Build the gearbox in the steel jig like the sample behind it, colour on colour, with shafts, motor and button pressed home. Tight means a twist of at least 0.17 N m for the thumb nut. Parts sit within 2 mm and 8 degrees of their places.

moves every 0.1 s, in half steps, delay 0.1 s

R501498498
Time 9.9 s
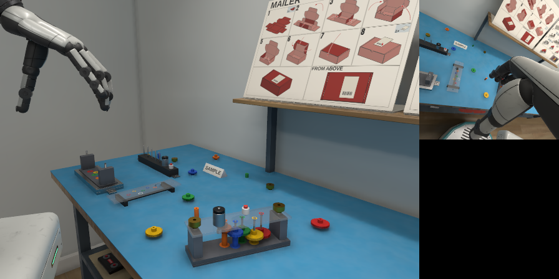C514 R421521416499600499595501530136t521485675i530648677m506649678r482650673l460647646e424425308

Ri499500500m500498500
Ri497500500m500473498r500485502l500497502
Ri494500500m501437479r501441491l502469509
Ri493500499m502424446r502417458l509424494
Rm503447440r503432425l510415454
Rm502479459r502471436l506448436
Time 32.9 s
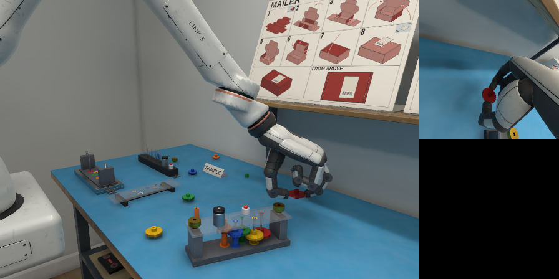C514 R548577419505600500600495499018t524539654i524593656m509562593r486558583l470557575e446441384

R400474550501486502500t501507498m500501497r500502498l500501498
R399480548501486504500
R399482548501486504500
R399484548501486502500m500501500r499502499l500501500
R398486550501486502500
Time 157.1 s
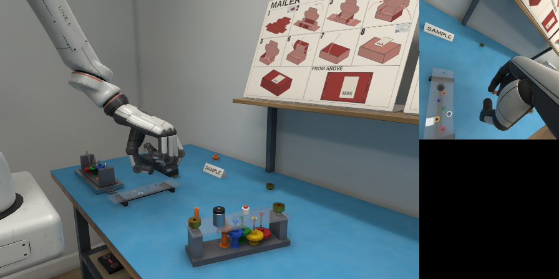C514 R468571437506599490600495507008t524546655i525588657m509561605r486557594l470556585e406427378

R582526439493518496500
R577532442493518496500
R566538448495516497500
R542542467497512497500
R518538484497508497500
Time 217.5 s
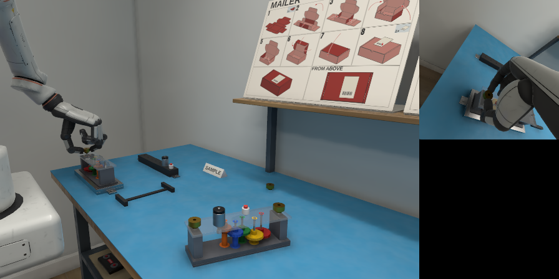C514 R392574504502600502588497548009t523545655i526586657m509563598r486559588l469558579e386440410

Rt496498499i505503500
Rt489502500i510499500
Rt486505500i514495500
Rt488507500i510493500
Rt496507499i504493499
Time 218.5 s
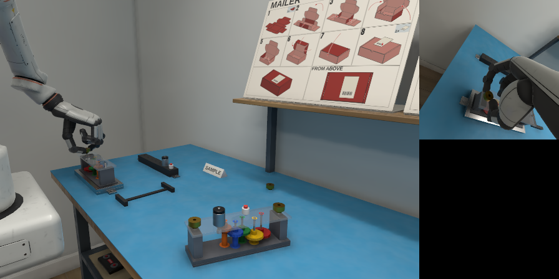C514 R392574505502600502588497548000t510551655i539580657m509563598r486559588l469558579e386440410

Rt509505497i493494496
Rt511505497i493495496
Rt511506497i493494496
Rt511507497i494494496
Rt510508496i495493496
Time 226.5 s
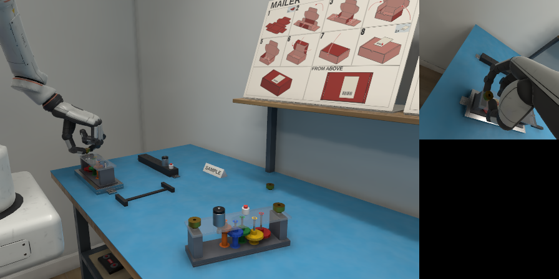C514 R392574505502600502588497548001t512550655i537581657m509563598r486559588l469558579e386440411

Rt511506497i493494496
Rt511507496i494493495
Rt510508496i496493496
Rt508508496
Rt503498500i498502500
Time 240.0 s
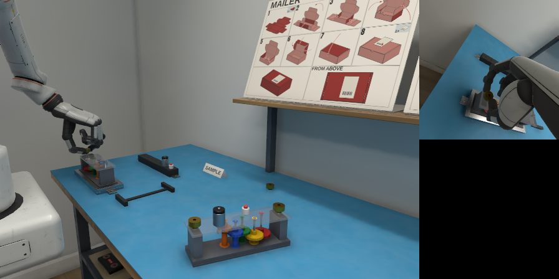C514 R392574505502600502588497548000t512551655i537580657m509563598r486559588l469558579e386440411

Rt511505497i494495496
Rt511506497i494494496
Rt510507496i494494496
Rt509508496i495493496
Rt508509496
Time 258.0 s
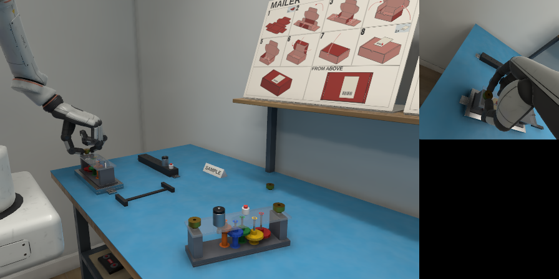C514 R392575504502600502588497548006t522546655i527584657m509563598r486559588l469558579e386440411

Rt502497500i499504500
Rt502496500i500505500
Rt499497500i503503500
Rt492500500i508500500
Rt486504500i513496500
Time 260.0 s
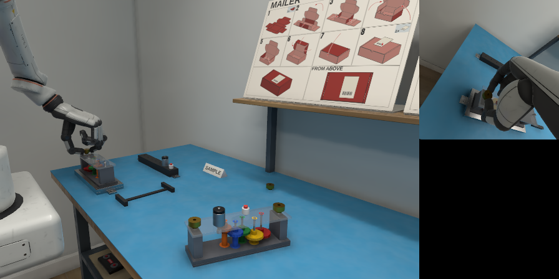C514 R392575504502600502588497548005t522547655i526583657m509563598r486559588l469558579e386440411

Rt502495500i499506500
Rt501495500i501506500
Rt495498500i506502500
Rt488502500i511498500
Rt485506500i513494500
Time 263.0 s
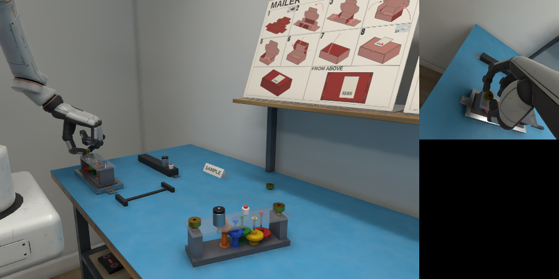C514 R392575505502600502588497548000t510552654i539580656m509563598r486559588l469558579e386440411

Rt508505498
Rt509505497i495494496
Rt510505497i494494496
Rt511505497i493494496
Rt511506497i494494496
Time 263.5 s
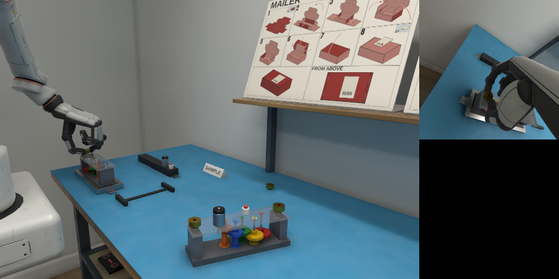C514 R392575504502600502588497548003t515549655i534582657m509563598r486559588l469558579e386440411

Rt511507496i495493496
Ri496493496
Rt505500500i497501500
Rt502498500i499503500
Rt501496500i500505500
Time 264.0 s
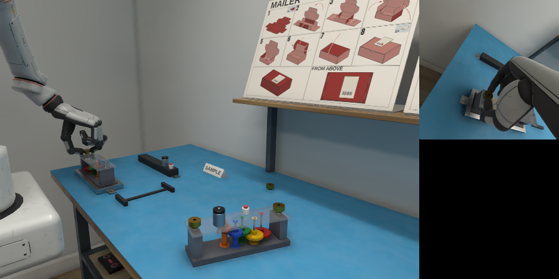C514 R392575504502600502588497548008t524545655i525586657m509563598r486559588l469558579e386440411

Rt499497499i502503499
Rt493499500i507501500
Rt487503500i512497500
Rt486506500i513494500
Rt491507500i508493500
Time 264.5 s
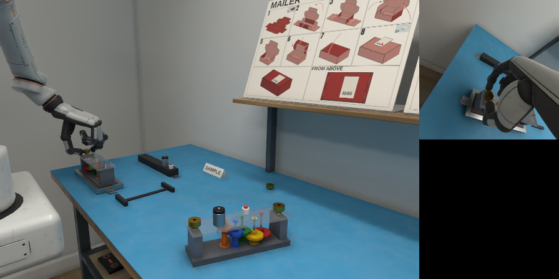C514 R392575505502600502588497548010t514544655i536587657m509563598r486559588l469558579e386440411

Rt499508499i501493499
Rt505510498i495491497
Rt507510497i493491496
Rt508506499i495493497
Rt508505498i495494497
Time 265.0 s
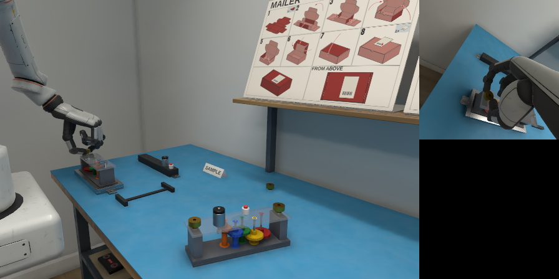C514 R392575505502600502588497548000t510553654i538580657m509563598r486559588l469558579e386440411

Rt508504497
Rt509505497i494494496
Rt510505497i494494496
Rt511506497i494494496
Rt510507496i494493495
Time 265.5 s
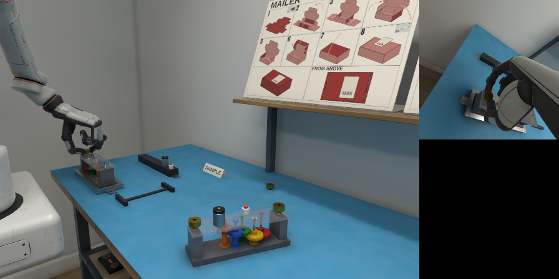C514 R392575504502600502588497548004t516548655i532583657m509563598r486559588l469558579e386440411

Rt509508496i495493496
Rt508509496
Rt504499500i499502500
Rt502496500i500505500
Rt501496500
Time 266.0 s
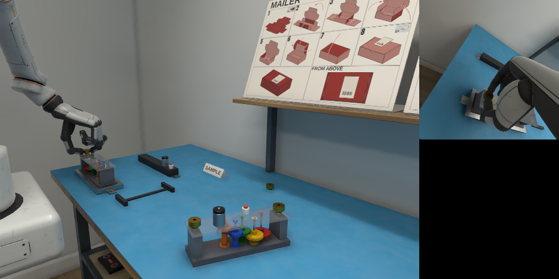C514 R392575504502600502588497548009t524544655i525586657m509563598r486559588l469558579e386440411

Rt496498500i505503500
Rt489502500i510499500
Rt486505500i514495500
Rt488507500i511494500
Rt496507499i504493499
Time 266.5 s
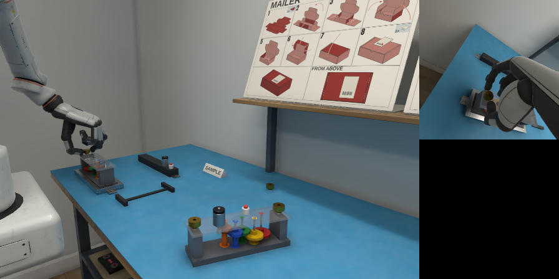C514 R392575505502600502588497548008t511545655i539586657m509563598r486559588l469558579e386440411

Rt503509498i497491497
Rt507510497i494490496
Rt507506499i494492497
Rt507505499i495494497
Rt508505498i495494496
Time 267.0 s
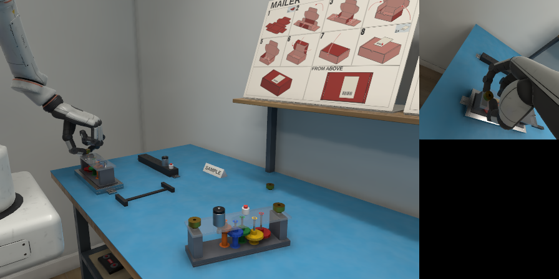C514 R392575505502600502588497548000t511552654i538580657m509563598r486559588l469558579e386440411

Rt509505497i494494496
Rt510504497i493495496
Rt511505497i493495496
Rt512506497i494494496
Rt512507497i496493496
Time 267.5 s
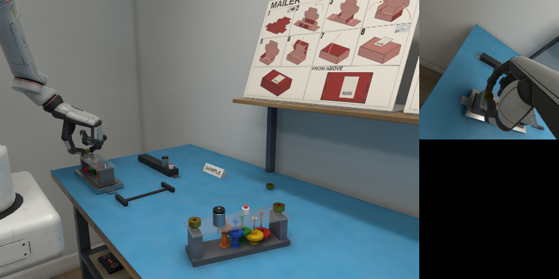C514 R392575505502600502588497548004t516548654i531583657m509563598r486559588l469558579e386440411

Ri497492496
Rt507508496i499492496
Rt505504498i499497498
Rt503497499i500503499
Rt502495500i500505500
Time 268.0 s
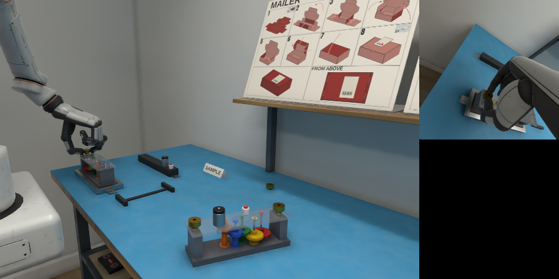C514 R392575504502600502588497548007t523546654i525585657m509563598r486559588l469558579e386440411

hold
R500498500
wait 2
Rm500500501
Rt500501500i499502500m500499506r500499502l500499502
Rm500499507r500500503l500500502
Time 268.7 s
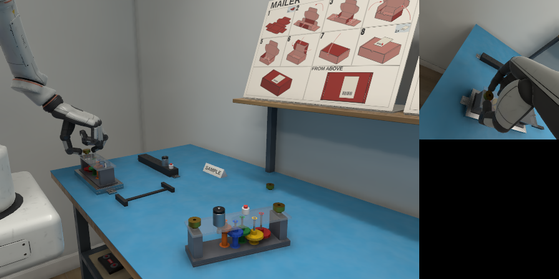C514 R392575505502600502588497548014t524541654i526589657m509563598r486559588l469558579e386440411

Rm500499505r500500503l500500502
R499498498500506500500r500499502l501500502
R499500498500516500500r500499502
R498500499500520500500l501499501
R498500499500520500500r500499501l500499501
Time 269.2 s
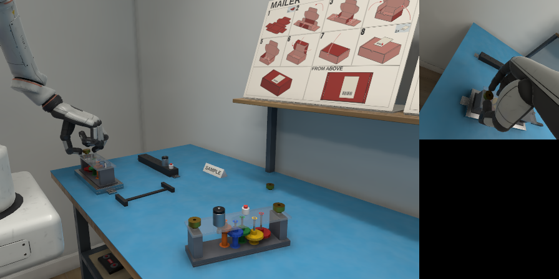C514 R392575505502600502590497543014t524542654i525591657m509562605r486558592l469557583e385441412

R498498501500514500500r500499501
Rl501499501
hold
hold
Rt500504500i500495500
Rt500505500
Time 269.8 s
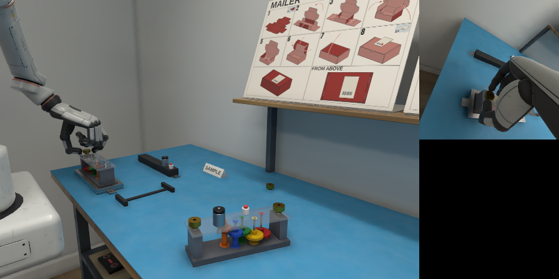C514 R392575505503600502594497533014t524542654i525591657m509562605r486557594l470555584e384443414

Ri501495500
Rt500498500i501494500
Rt500500499i500497498
Rt501508496i501492495m500500497r500501497l500501498
Rt502516494i503487493m500500495r500500496l501500496
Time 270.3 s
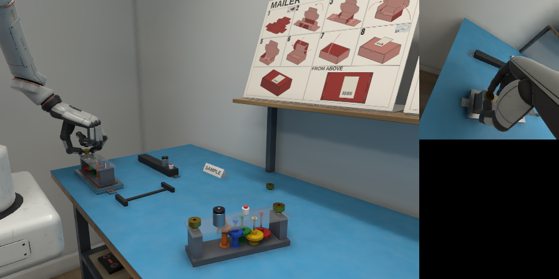C514 R392575505503600502594497534009t524543654i525586657m509562605r486557594l470555584e384443414

Rt501512496i502490495r500500496l501501496
Rt501512495i502488494m500500495r500500496l501501496
Rt501514494i502486493m500500496r500500496l501501497
R499498498500504500500t501515493i503485492m500500496r500500496l500501497
R499496498500510500500m500500496r500501496l500501497
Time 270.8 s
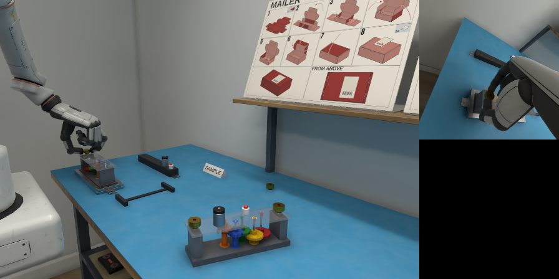C514 R392576505503600502594497533006t525546654i525585656m509562597r486557587l470557578e384443414

R499496498500516500500t501517493i503483492m500500496r499501496l500501497
R499496498500520500500m500500496r499501496l500501497
R501498498500520500500m500501496r499501497l500501497
R501498498500520500500
R501498498500520500500t504516493m500502498r500502498l500501499
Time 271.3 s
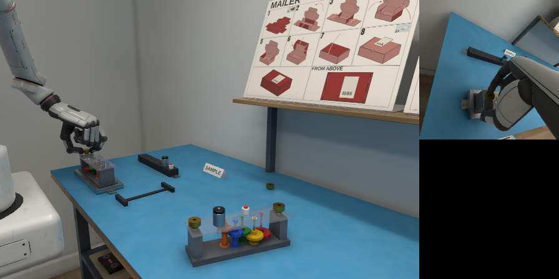C514 R391575505503600501598497517006t523547654i525585656m509563590r486558581l469559573e383445417

R499498498500520500500
R499498498500520500500
R499498498500522500500r500502499
R501498498500522500500
R501498498500520500500
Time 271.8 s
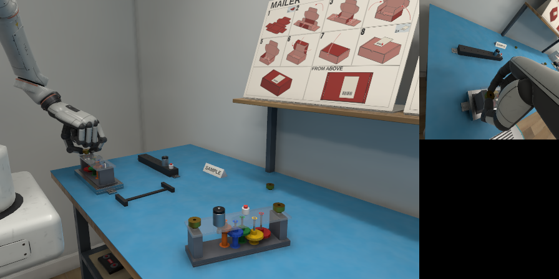C514 R391575505504600501600497498006t522547654i526584656m509564589r486561580l469560572e381449421

R499498498498520501500
R499498498499522502500
R499498498500520500500
R499498498500514500500t507517493
R499498498500510500500
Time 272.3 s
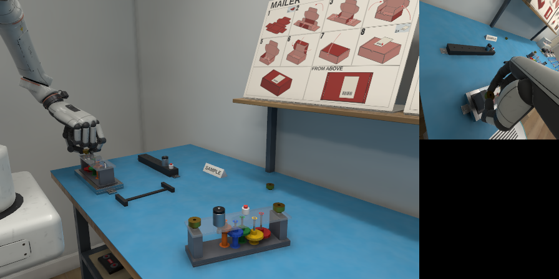C514 R391575505503600499598497481006t521547654i526584656m509564589r486561579l469560572e381453425

R501498498500508500500
R499498498500508500500
R499498496500508500500
R499498498500508500500
R501498498500508500500
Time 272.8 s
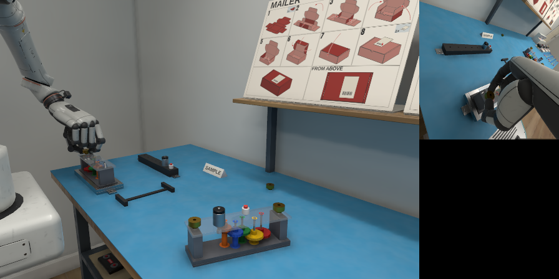C514 R391575505503600499597497474006t521547654i526584656m509564589r486561579l469560572e381454426

R501498498500508500500t508517493i502485493
R499498498500508500500
R499498498500508500500
R501498498500508500500
R499498498500498500500
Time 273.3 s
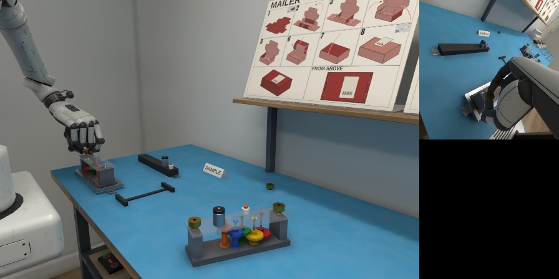C514 R391575505503600499595496469006t521547654i525584656m509564589r486561579l469560572e381456428

R499498498
hold
Rt508517493
hold
Rt506511496i502490496
Rt501503499i501497499
R501496498t499499500i500501500
hold
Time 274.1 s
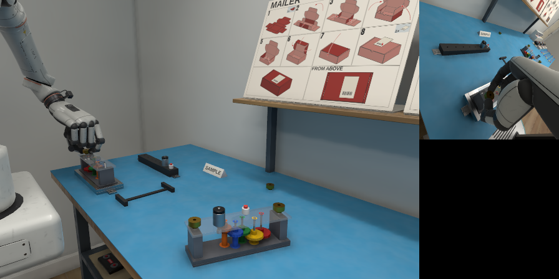C514 R391575505503600499596496471007t522546654i526585657m509564589r486561579l469560572e381455427

Rt500498499i499501499
Rt501498499i500502499
Rt501494500i499507499m500499504r500499502l500499502
Rt502495501i499507500m500499508r500500505l501497507
Rt501498501m500499508r500498505l500498505
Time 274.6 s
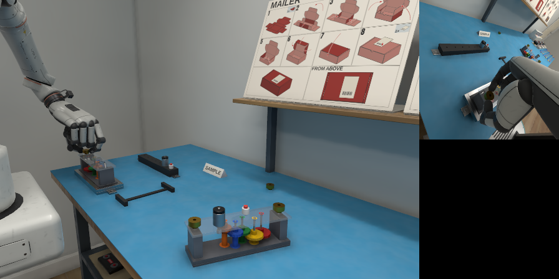C514 R391575505503600498595496470016t522540654i525591656m509563592r486561581l469559574e381455427

R499496498t502500501m500500509r500497509l501498507
R499480498t501500500m500499507l501499506
R503460497m500499506r499501505l501498504
R521446494500498500500m500500503r500500503l500500502
R546444487500496500500m500500502l501500502
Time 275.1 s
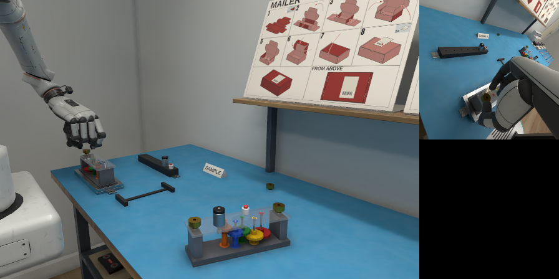C514 R392570504503600499595496470018t524539654i524594656m509562604r486559591l469555583e381454426

R575464480500492500500l501500501
R597486474500488500500r500499501
R608500471500488500500
R608500471499488498500
R607502473501488498500
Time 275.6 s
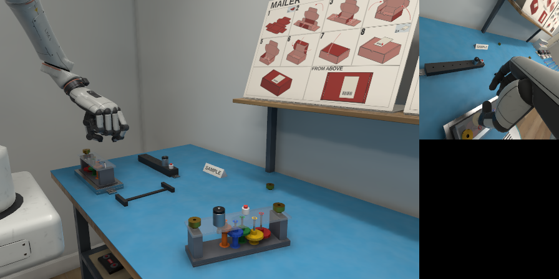C514 R415564499502600499598497479018t524539654i524594656m509562605r486557593l470555584e391444417

R607504473501488498500
R608506471499488498500
R608506471499488498500
R606506471501488498500
R606508471501488498500
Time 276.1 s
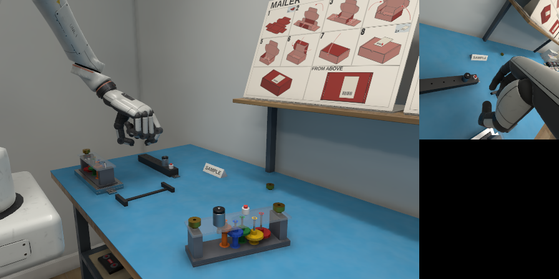C514 R443566492502600499600498491018t524539654i524594656m509562605r486557593l470555584e402438410

R606510471501488498500
R609510473501488498500
R606508471501490498500
R608508471501490498500
R608510471501488498500
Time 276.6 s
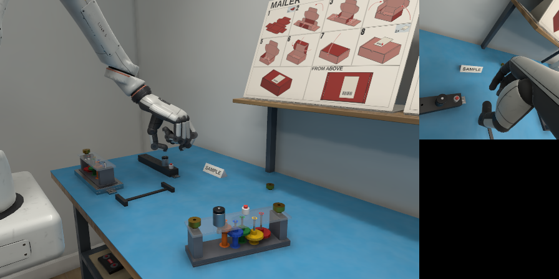C514 R472568485502600500600498502018t524539654i524594656m509562605r486557593l470555584e413437405

R606512471501488498500
R606514471501488498500
R606514471501488498500
R606514471501488498500
R609514473501488498500
